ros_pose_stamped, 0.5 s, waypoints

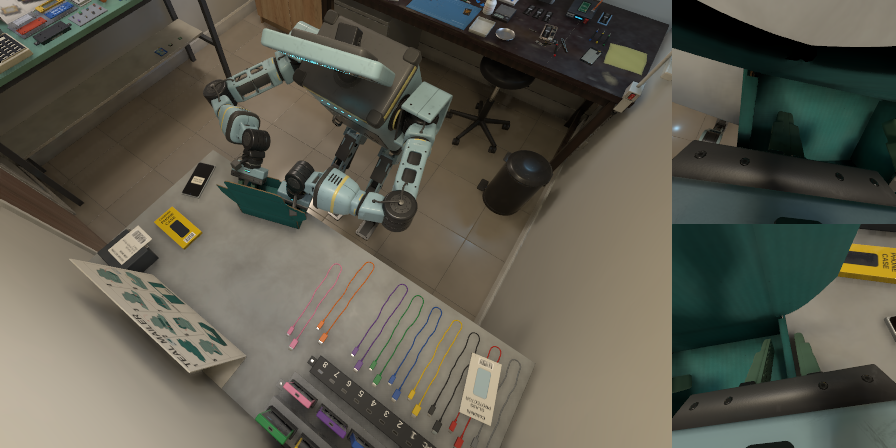R 579 -110 900, 67 15 -73, 34 -93 12, 30. L 504 35 866, 18 -17 -97, 32 -92 23, 0. Base. Camera 840 503 1883, -34 -27 -90, -61 79 -1
right_pose: {position: {x: 0.5788, y: -0.1104, z: 0.9005}, orientation: {x: -0.911, y: -0.184, z: -0.369, w: 0.008}}
right_gripper: {position: 0.0299}
left_pose: {position: {x: 0.5041, y: 0.0351, z: 0.8659}, orientation: {x: 0.977, y: 0.172, z: 0.077, w: 0.102}}
left_gripper: {position: 0.0000}
base: {forward: 0.0000, left: 0.0000, turn_left: 0.000}

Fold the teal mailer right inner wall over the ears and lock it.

right_pose: {position: {x: 0.5484, y: -0.1149, z: 0.9481}, orientation: {x: -0.971, y: -0.183, z: -0.146, w: -0.055}}
right_gripper: {position: 0.0000}
left_pose: {position: {x: 0.5044, y: 0.0343, z: 0.8580}, orientation: {x: 0.977, y: 0.172, z: 0.075, w: 0.100}}
left_gripper: {position: 0.0004}
base: {forward: 0.0003, left: -0.0001, turn_left: -0.001}
